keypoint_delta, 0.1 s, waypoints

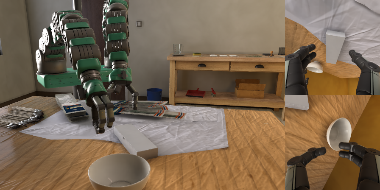R -106 253 608, 29 79 -55, 37 -62 -69, 28, tips 0 -23 130, 12 22 131, -12 22 131. L -80 270 892, 8 91 -41, 89 12 44, 87, tips 0 53 146, 12 -51 147, -12 -51 147. Camera 1080, 0 24 97, 100 1 0

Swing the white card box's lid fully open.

R505524492499502501502495495t500500500i500500500m500500500 L498540497507498494494500499t500500500i500500500m500500500
